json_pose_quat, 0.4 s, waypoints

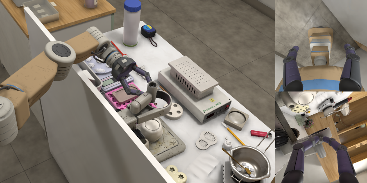R 415 -586 211, -55 -80 -22, 69 -59 42, 8, tips 0 -13 146, 0 12 146. L 283 -22 261, 0 0 -100, 0 -100 0, 126, tips 0 75 146, 0 -74 147. Camera -404 -643 1010, 71 7 -70, 17 -98 7
{"right": {"position": [0.415, -0.586, 0.211], "rotation": [0.405, 0.753, 0.203, -0.478], "gripper": 0.008, "thumb": [0.000, -0.013, 0.146], "index": [0.000, 0.012, 0.146]}, "left": {"position": [0.283, -0.022, 0.261], "rotation": [0.001, -1.000, 0.000, 0.001], "gripper": 0.126, "thumb": [0.000, 0.075, 0.146], "index": [0.000, -0.074, 0.147]}}

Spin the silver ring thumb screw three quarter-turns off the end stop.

{"right": {"rotation": [0.480, 0.771, 0.090, -0.407], "gripper": 0.000, "thumb": [0.000, -0.009, 0.145], "index": [0.000, 0.007, 0.145]}, "left": {"position": [0.283, -0.021, 0.261]}}
